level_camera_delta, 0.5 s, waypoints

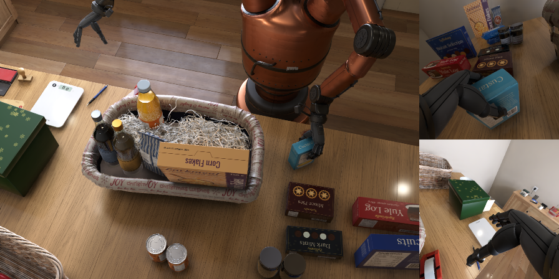R -456 1155 1148, 4 90 -43, -99 0 -11, 81, tips 13 -10 103, 18 89 104, 3 90 105, -11 90 102. L 328 1418 839, -45 87 -20, -40 0 92, 57, tips 13 -4 105, 17 -74 106, 3 -73 105, -10 -73 102. Camera 1510, -2 85 53, 100 2 0

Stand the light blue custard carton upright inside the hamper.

R500500500t500500500 L500500500500500500474t500493500i501511500m500511500r500512500
